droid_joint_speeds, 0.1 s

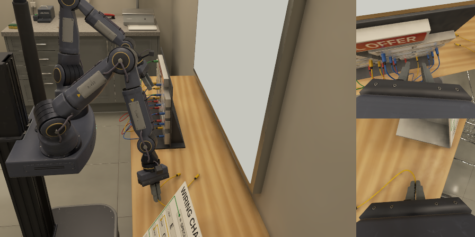R joints -20 56 -48 113 3 6 57, 432 -355 59, 14 -33 -93, -93 -37 0, 3. L joints -50 11 -47 123 -12 22 -5, 445 184 281, 47 -13 -87, -28 -96 0, 30. Torso joints 582. Base. Camera 351 -1246 950, 14 85 -51, 99 -14 4

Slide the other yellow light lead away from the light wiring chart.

[0.47, 0.11, 0.18, 0.06, -0.07, -0.43, -0.14, 1.00, 0.00, 0.00, 0.00, 0.00, 0.00, 0.00, 0.00, 0.73, 0.000, 0.000, 0.000, 0.00]
